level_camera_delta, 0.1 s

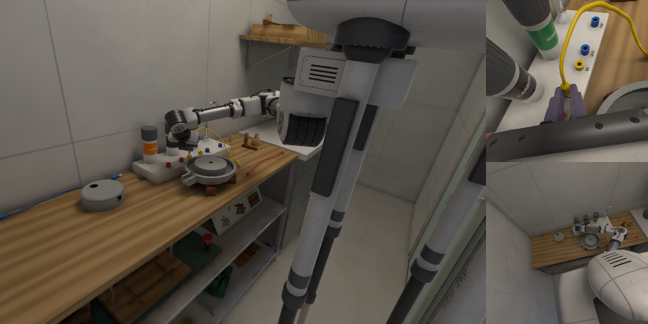R -190 430 1006, 7 72 69, 100 0 -10, 12. Base. Camera 1325, 4 43 90, 100 -10 0

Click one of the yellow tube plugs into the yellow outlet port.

R500501500500499500488 B500500500
